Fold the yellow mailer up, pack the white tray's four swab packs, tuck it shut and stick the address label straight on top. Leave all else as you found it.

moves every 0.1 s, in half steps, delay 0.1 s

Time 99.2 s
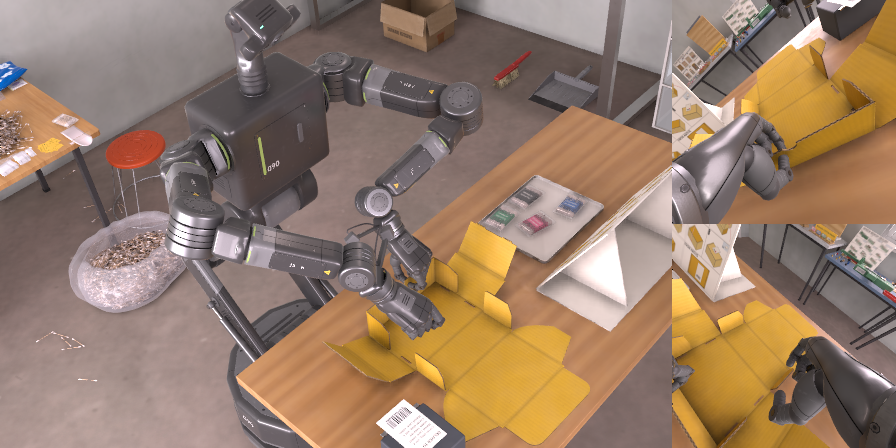C541 R506806516498596529590514458025t516519607i517574607m506544574r490541566l479539560e411730514 L506831563498600501424498565000t517463605i519449606m507454562r490457555l478458551e543759631

hold
hold
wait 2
R500500502
L498520502
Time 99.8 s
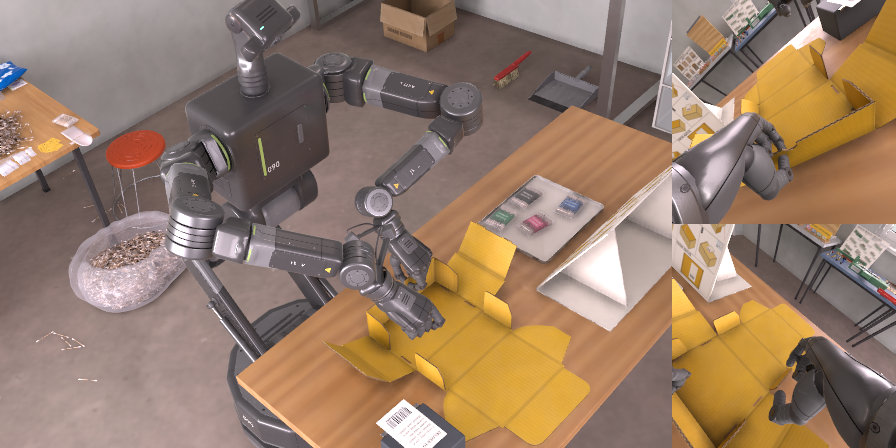C541 R506806515499596529589514457025t516519607i517574607m506544574r490541566l479539560e411730514 L506831563498600501424498565000t517463605i519449606m507454562r490457555l478458551e543760631

R500500502
hold
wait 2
Rt500499502i499503502m500500501
Rt500489510i499515506m499503510r499501505l500500502
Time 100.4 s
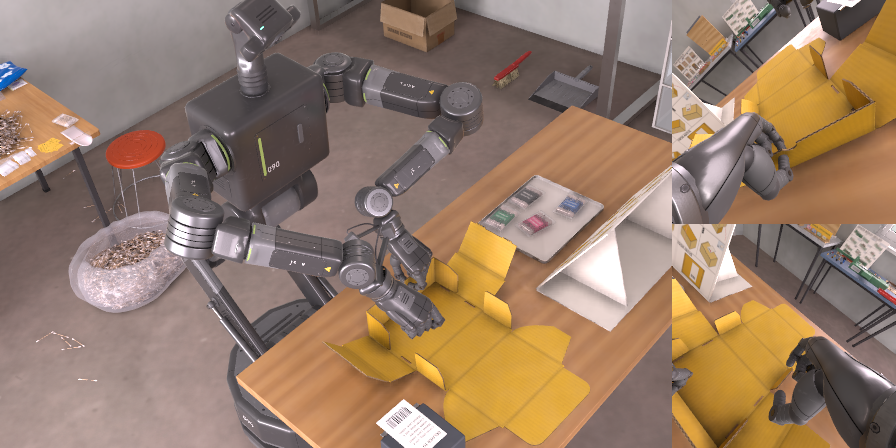C541 R506806516499596529589514457025t516519607i517574607m506544574r490541566l479539560e411730514 L506831563498600501424498565000t517463605i519449606m507454562r490457555l478458551e543760631

Rt501472513i501537505m498529535r498511532l500501518
Rt500458505i503547498m498560538r497548548l496524542
Rt498457489i505534494m499573521r497584531l490565536
Rt496473487i504518493m500559498r500570508l490580506
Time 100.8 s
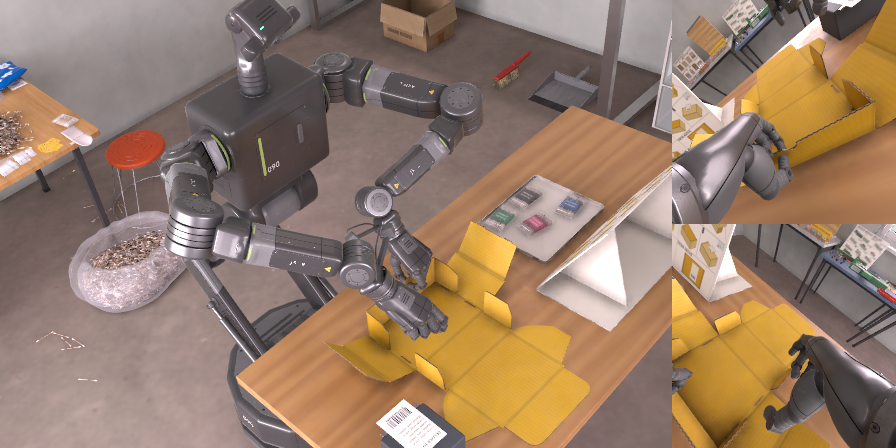C541 R506806516499596529589514457084t517492620i517611614m504571610r488553601l478541583e411730514 L506831563498600501424498565000t517463605i519449606m507454562r490457555l478458551e543760631

Rt499487491r501537492l493556485
Rt502492494i501503499r501516492l501521485
Rm500501500r500507497l502507493
R504508496506508496500t500508506i500495505m500493506r500496505l503496503 L500522502
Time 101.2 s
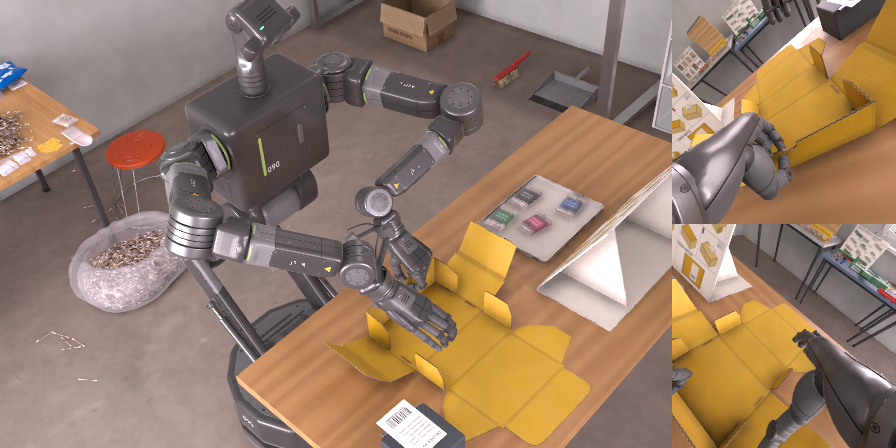C541 R506806516499596529589514457096t515465608i521629607m504629609r488626608l468620590e411730514 L506831563498600501424498565000t517463605i519449606m507454562r490457555l478458551e543760631

R511522493513520491500t500513510i500489510m500488510r500488510l502492508e493524491 L502526502504502502500
R513532491515528489500i500488509m500488509r500488509e495538488 L502528502
R515536489517530487500t500508505i500494505m500495504r500494504l501498502e495540490 L502528502502502500500
R517538489517530487500t500503502i500498501m499500500r500497502l500498502e498530494
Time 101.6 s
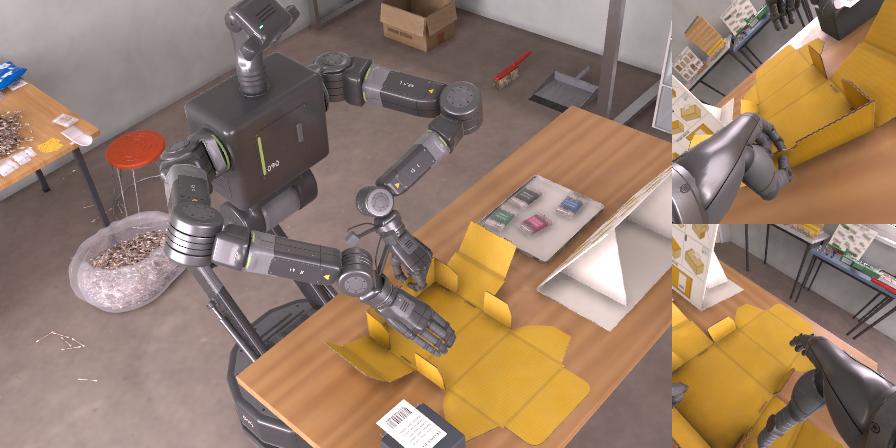C541 R508810515508593535584513447096t515475616i521620616m504619618r488618615l472614595e410735513 L506831563497600501425497566000t517463605i519449606m507454562r490457555l478458551e543759631

R519536489517532487500t500502501i500494503m500498501e500526496
R519536491517532485500t500493495i500496502m500497502e498536494
R517544491517530485500t500498498e498540494
R511552491517524485500t500505502m500500499
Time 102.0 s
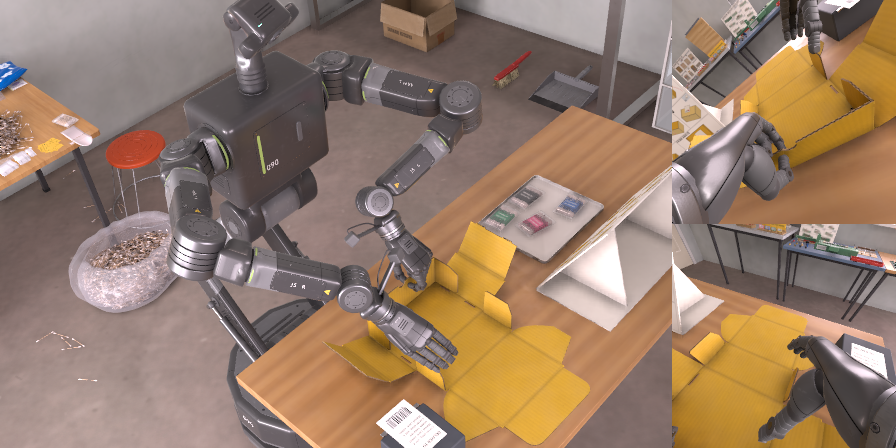C541 R512817514526586543571513431096t515478618i521614619m504616620r488616617l472612597e410742511 L506831563498600501425498566000t517464605i520449606m507454562r490457555l478458551e543759631

R506562494518518481500t500520507i500492503m500496500
R496566502515510483500t500499499i500500501m500500501
R487556509513504487500t500499500i500501500m500501500
R483534513507502492500t500510503i500495502m500497501
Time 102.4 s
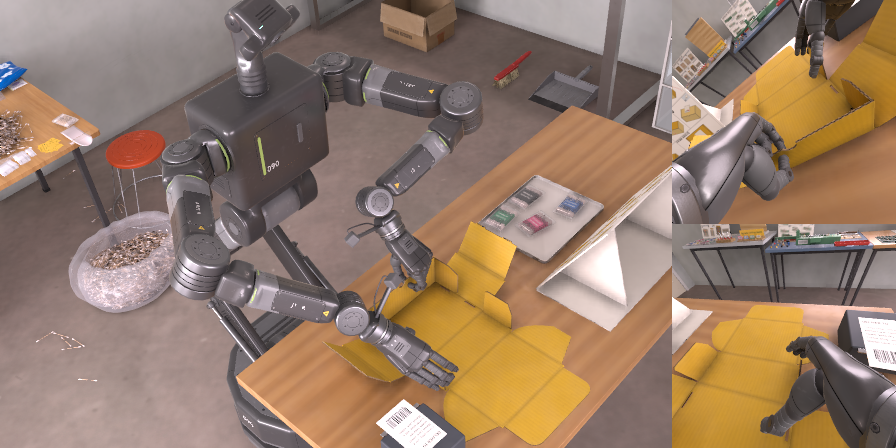C541 R514829514542577549563514424096t515487621i521610621m504613620r488615617l472612597e409753510 L506831563498600501425498566000t517464605i520449606m507454562r490457555l478458551e543760631

R485514517502502496500t501497499i500501499m500501500
R487496517t500494498i500503499
R487488517i500504498r500497500
R487480515m498495502
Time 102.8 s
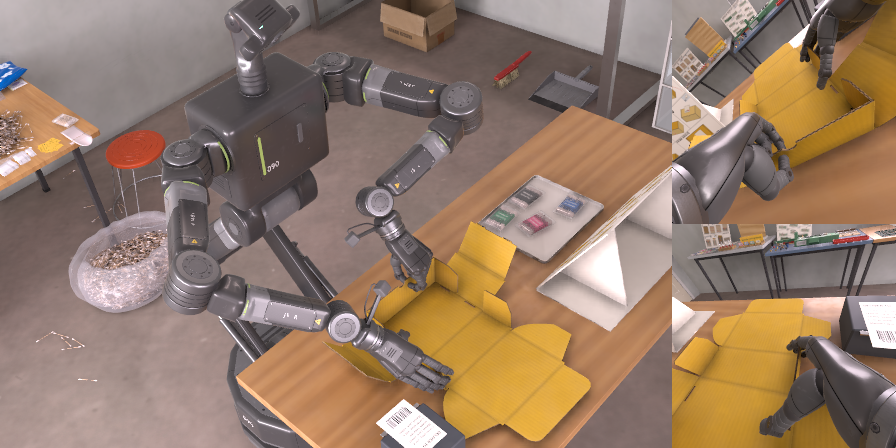C541 R511832516546574550563513423096t515483620i522615619m505619619r487617616l472612597e403760509 L506831563498600501425498566000t517464605i520449605m507454562r490457555l478458551e544759631

R487476517t500499499m497493502r501496501
R486474519i500499500m497491502e482482497
R484474523i500499501m497490503r503496502
R482474525m497490503
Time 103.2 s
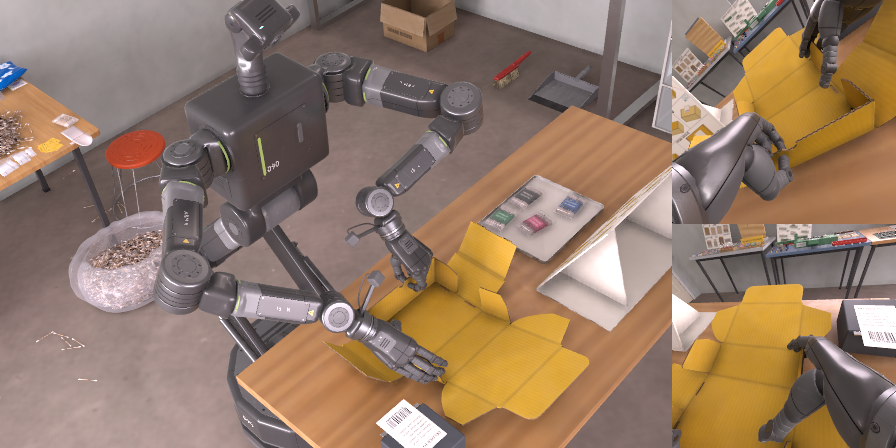C541 R508827519546574550563513423096t515479618i521615619m506620619r485618615l472612597e399758509 L506831562498600501425498566000t517464605i520449605m507454562r490457555l478458551e544760631

R480476526m497490503
R484484523m496491502r504494503 L500526502
R491494513m496493502r504493503
Rr505493503
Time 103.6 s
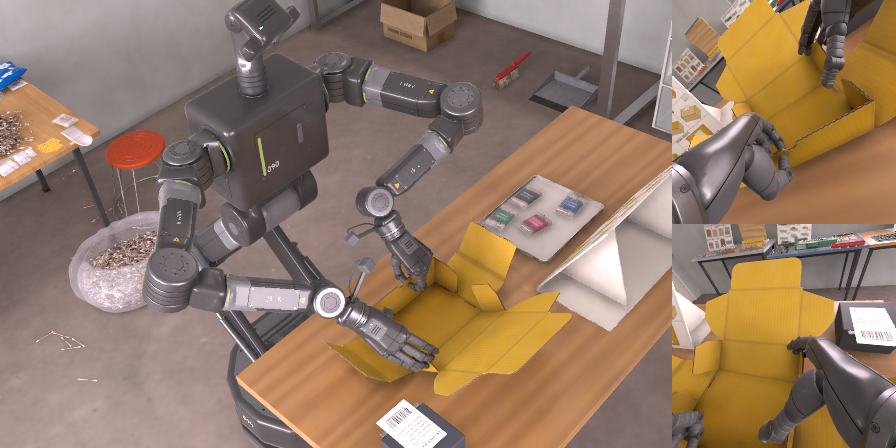C541 R504822523546574550563513423096t515479618i521614619m505614621r485618615l472612597e394756508 L506831562498600501425498566000t517464605i520449605m507454562r490457555l478458551e544760631

Rr505492503
Rm496496501
Rm495497501r506491503
R497502510
R491496517
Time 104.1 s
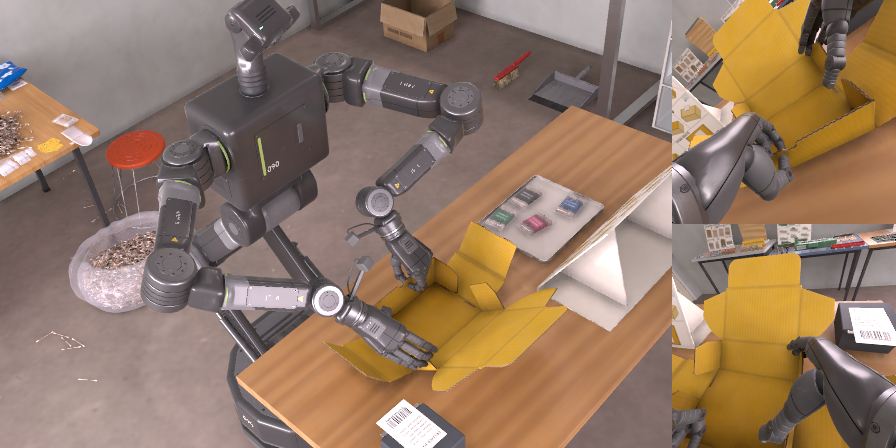C541 R504822523546574550563513423096t515479618i521614619m505613621r486617616l472612597e393756508 L506831562498600501425498566000t517464605i520449605m507454562r490457555l478458551e544760631

R482494525m495498500r506490503
R478494530m494499500r507490504
R475496532r507489504
R473498534m494500500
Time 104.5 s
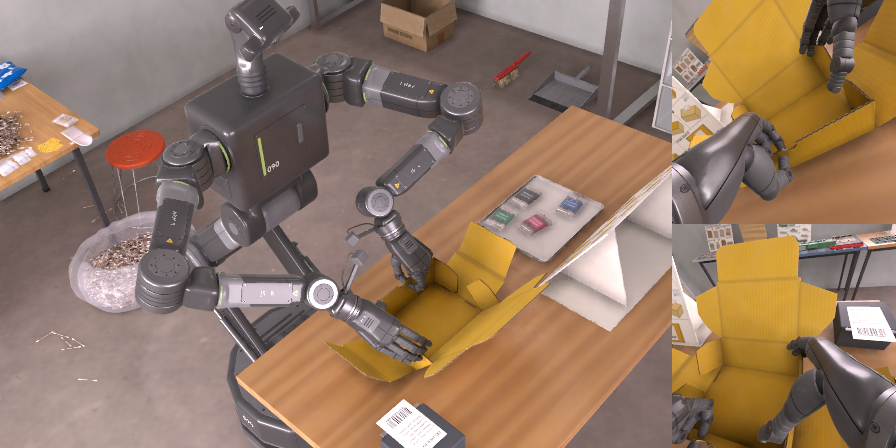C541 R500820526546574549562513423096t515479618i521614620m505612621r486618616l472612597e390757508 L506831562498600501425498566000t517464605i520449605m507454562r490457555l478458551e544760631

R473502536m494501499r506486504
R473506536m494502499e482506503
R480514528496498496500m495504498r506485505e482518503
R490522519485498489500m495505498r506485505
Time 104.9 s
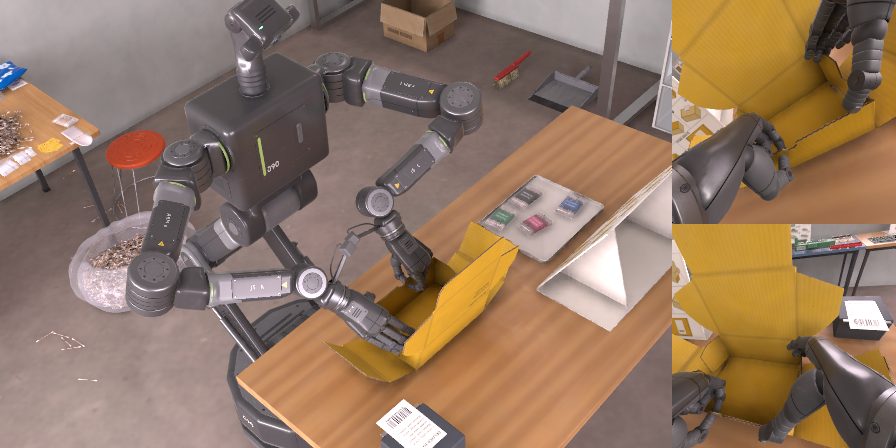C541 R495820533546574549562513423096t515479618i521614620m504610622r487618615l472612597e385759508 L506831562498600501425498566000t517464605i520449605m507454562r490457555l478458551e544760631

R495526512479498482500m495506498r506485505 L500518504
R497526508477498480500m495507498r506485505 L498504506
R499520508483498485500m495508498r506485505 L498500506
R499512508492498493500m494508497r507485504
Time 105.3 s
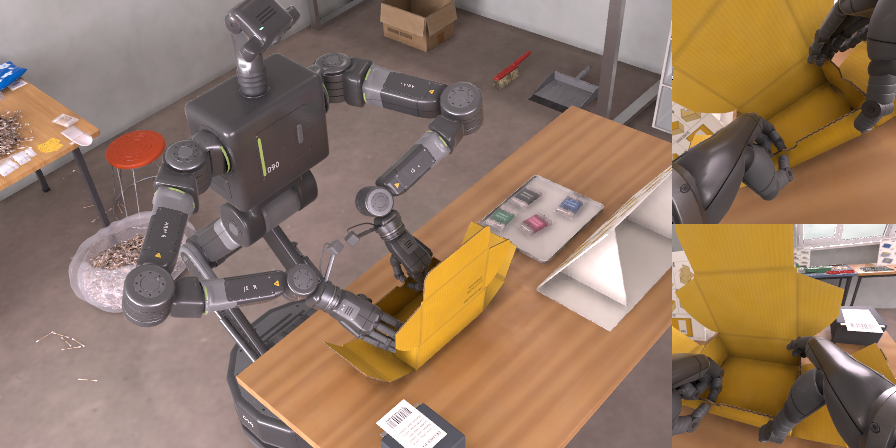C541 R493824534555574538563493423096t515479618i521614620m504611622r487617616l472612597e380769510 L506831563497600502425497566000t517463605i519449606m507454562r490457555l478458551e544760631

Rm494508497r507485504
Rr507484504 L500502504
Rm493508497 Lt503479486i504518486
Lt504481489i504517489
Rm493508496 Lt504488501i499503507m500500502r500500501
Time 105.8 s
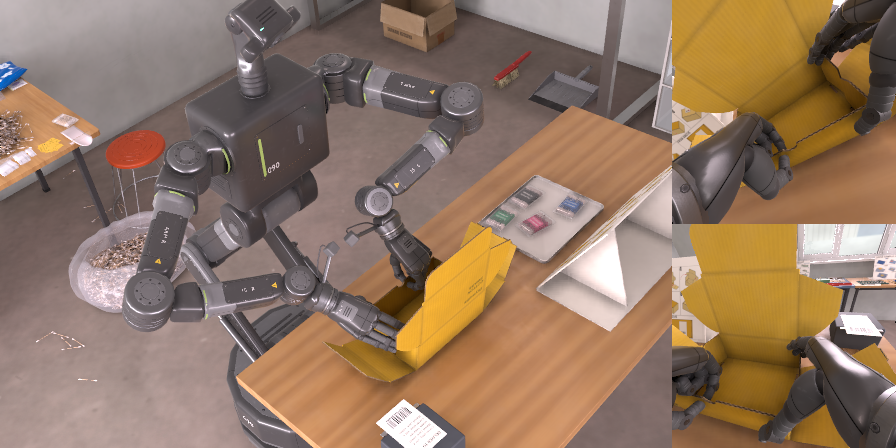C541 R493825534558574534563487423096t515479618i521614620m505613621r487616616l472612597e379772511 L506831563498600502425497566000t517463606i519449607m507454562r490457555l478458551e544760631

Rm493508496 Lt501514517i496475520m500503504r500502504l500501501
Rr507483505 Lt498537518i494452516m500502508r500501503l501502503
Rm493508497 Lt497546511i496455506m499501509r500501505l501501505
Lt499531501i500471497r500501504l501502506
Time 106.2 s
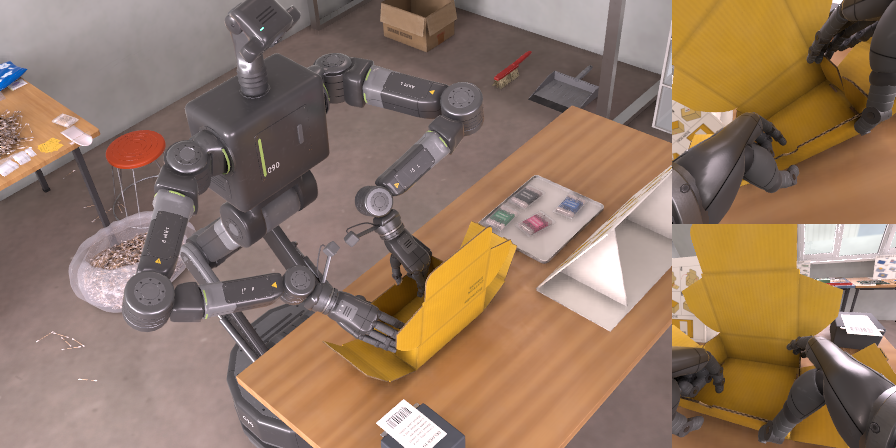C541 R493825534558574535563487423096t515479618i521614620m505615620r487616616l472612597e379772511 L506831563497600502425497566037t516487625i514414627m507457569r490458559l478460553e544760631

Rm492507497r507483505 Lt500516498i502488498m500500504
Lt500508498m500500502r500500502l500501504
Rr507482505 L500498502r500500502l500500502
Lr500500502
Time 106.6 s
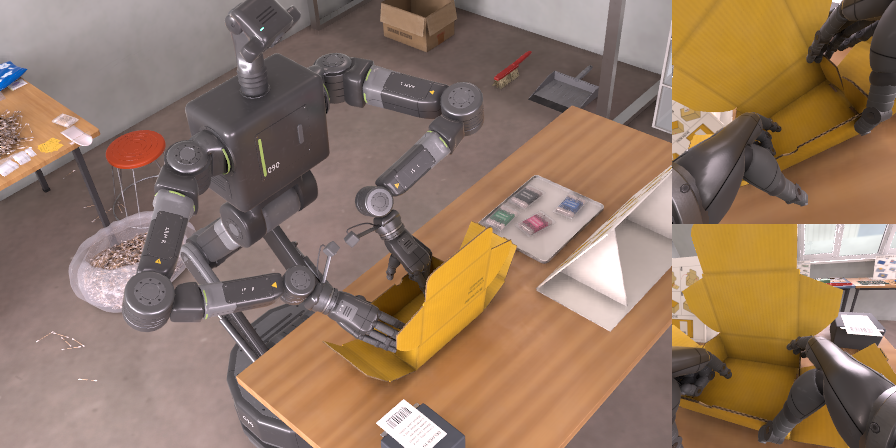C541 R493825534558574535563487423096t515479618i521614620m505616620r487616616l472612597e379772511 L506831563497600502425497566070t516511623i515394624m506457574r490459563l478461559e544760631

Rm492506498 Lr500500502
Rt500501501r508481505
Rm491505498 Lr500501501
Rt500502501 Lr500501501
Rt500501500i500498501m494502499r506486505l500499501 L500496502t500493502i500506502
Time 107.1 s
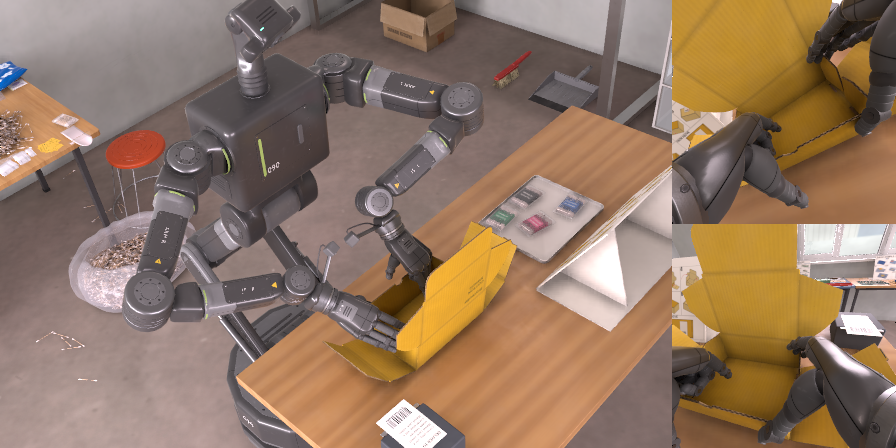C541 R493825534558574534563487423096t515478618i521614620m505615621r487616616l472612597e379772511 L506831563497600502425497566072t516512623i515395624m506457574r490460566l478461559e544760631

Rt500509503i500494503m498497501r502489505l500494504 L500462504t500487502i500512502e504472504
R500506506m499497501r501491505l500493505 L501418510500504500500t499484501i499515501e509446515
Rt500508503m499497501 L513404519494514498500i499511500e519442542
Rt500507502i500497500r501493503 L528422530488524495500t500492501i500506501m500500499r500500499e528456572
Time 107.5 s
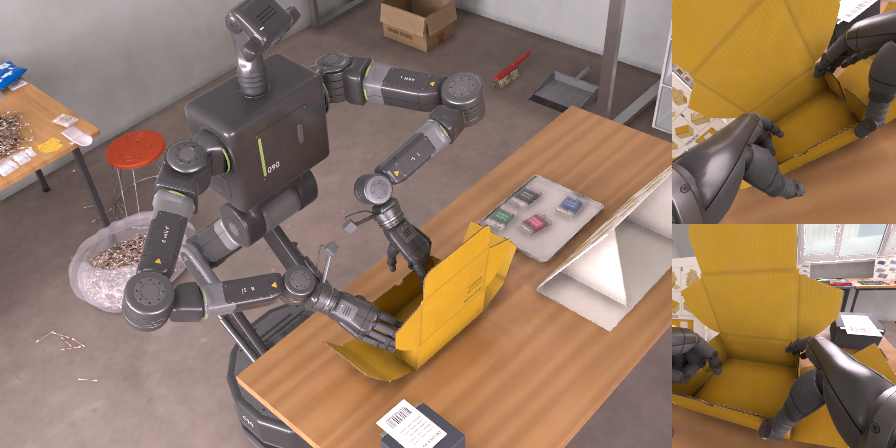C541 R493825534558574535563487423096t515483619i521609622m506613622r486614619l472606601e378772511 L506820564498600502427497568050t515498625i515409626m506457574r490460566l478461559e544754632

Rt499507502i500497500m497498500 L539446535484530495500t500499500i500499500m500499500r500499500e532472597
Rt499508503i500497501m497497501r501493502l500499501 L543468538484532495500t501491500i501507500m500500499e530488609
Rt500507502 L543478536484534495500t501475497i502523498m500500498r500500498l501500498e523498614
Rt500504501 L541480535484534495500t502461492i503538493m500500497r500500497e515502616
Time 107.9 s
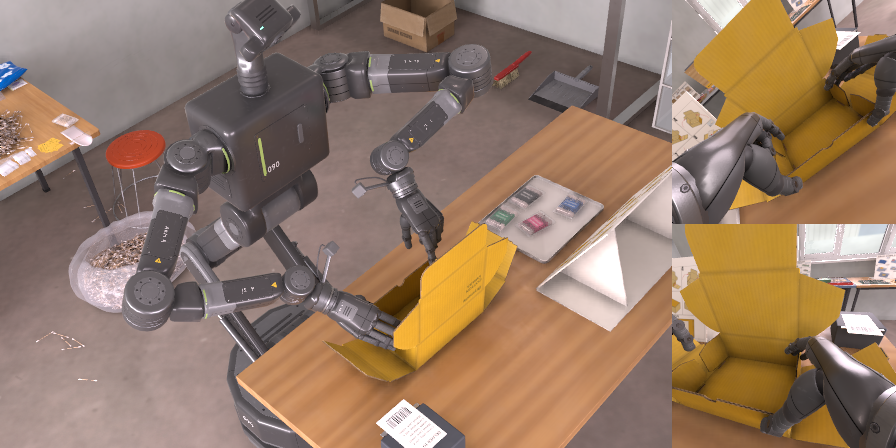C541 R493825535558574535563487423096t515487621i521605623m507611622r485612619l472605602e378772511 L514810571501600491444508582038t516489625i515416626m506456573r490459566l478461559e551747651

Rt500502500i500501500r502493502 L541480535482534495500t499510500i499491500m500500501r500500501l500500501e505500617
Rt500498500 L543480534482534495500e497500616
Rt500497500i500502500m497499501 L543480534482534495500i499475501e489504613
Rt500497500 L543480534484534495500i500492499m500500501
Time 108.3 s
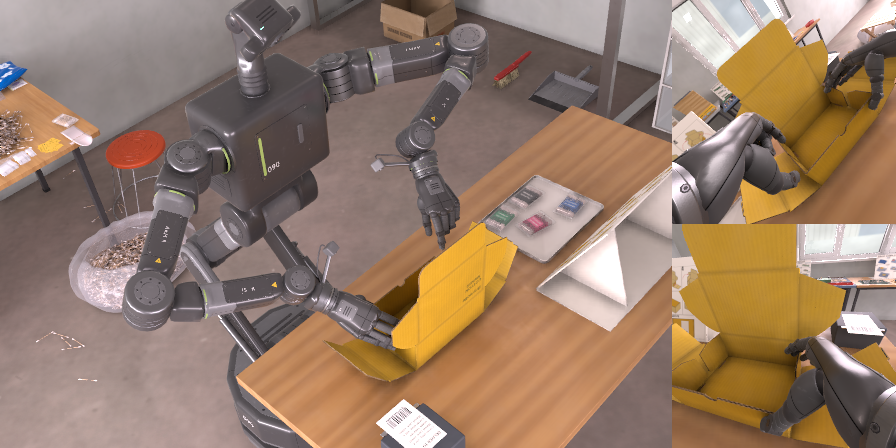C541 R493825535558574535563487423096t515487621i521606623m507610623r485611620l472603603e378772511 L523806577501598478467521592038t515489625i515416626m506456574r490459566l479461560e552747676

Rt500499499i500501499m497500500 L543480536484534495500
Rt500499499i500501499 L543480534484534495500
L536484527486528495500
Rt499499500 L526490520488522497500
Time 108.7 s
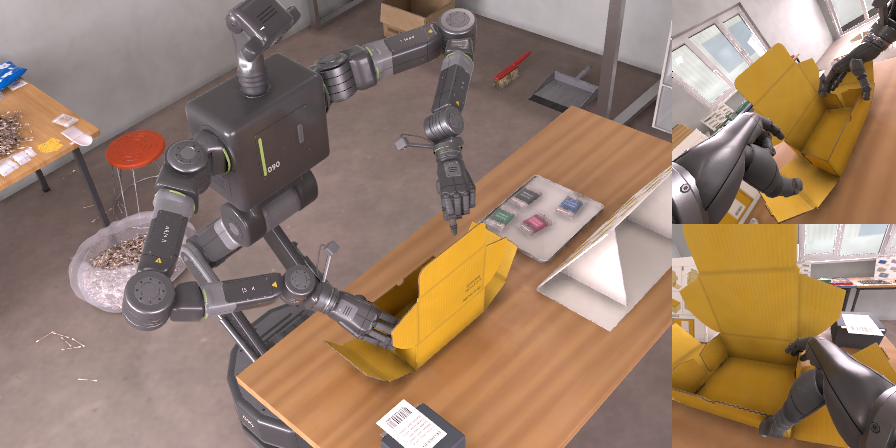C541 R493825535558574535563487423096t516484620i521608622m507611623r485611620l472603603e378772511 L532802584499594467491533594045t515494625i515412625m506457574r490459566l478461560e548747696

Re502500500 L521494516490518497500e488478523
Ri500501500 L521494516492516497500e489476517
L523496514492514497500e491494517
Rt500501500 L523502514492512499500e493516517
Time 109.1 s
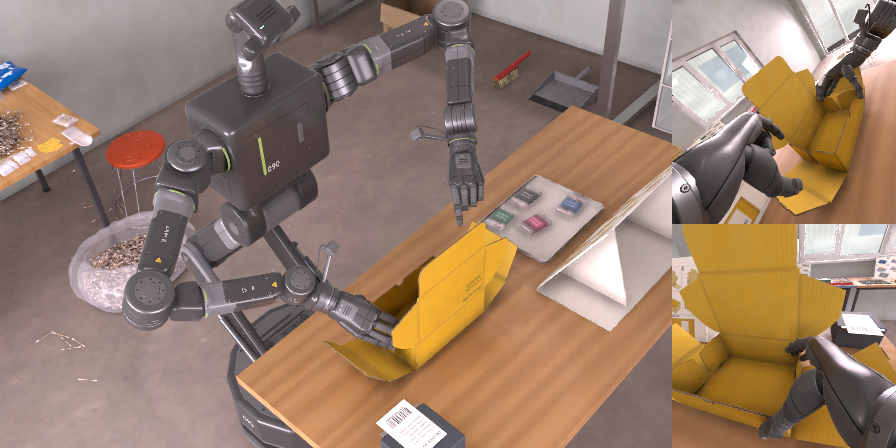C541 R493825535558574535563487423096t515482620i521609622m507611623r485610620l472603603e378772511 L537800587496592461504539592045t515494625i515412625m506457574r490459566l478461560e545744702

L521508514494512500500e497530518
L523506514492514499500
L521506514492514501500
L525510516490514501500
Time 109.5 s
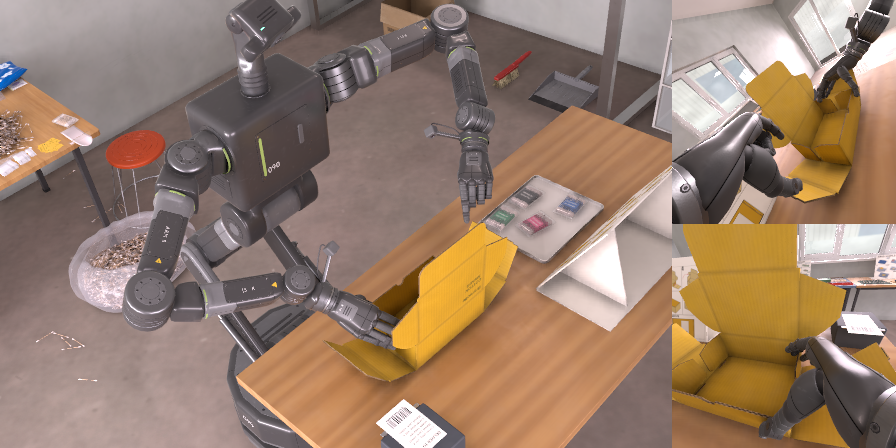C541 R493825535558574535563487423096t515482620i521609622m507611623r485610620l472603603e378773511 L542802590492590456512544589045t515494625i515412625m506457574r490459566l478461560e543749706

L534522521488516501500
L544534524486518503500
L546536524484520505500
L543532519486518505500
